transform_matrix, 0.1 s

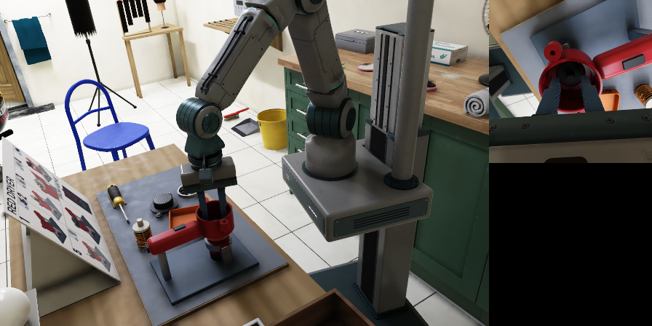R 443 228 142, 0 -2 -100, 100 -6 0, 28. Base. Camera 514 949 647, -18 -86 -48, -96 25 -9
matrix: 0.061 0.998 -0.003 0.443 0.998 -0.061 -0.015 0.228 -0.015 -0.003 -1.000 0.142; gripper: 0.028
base: 0.000 0.000 0.000

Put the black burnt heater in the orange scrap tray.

matrix: 0.060 0.998 -0.002 0.443 0.998 -0.060 -0.014 0.228 -0.014 -0.001 -1.000 0.122
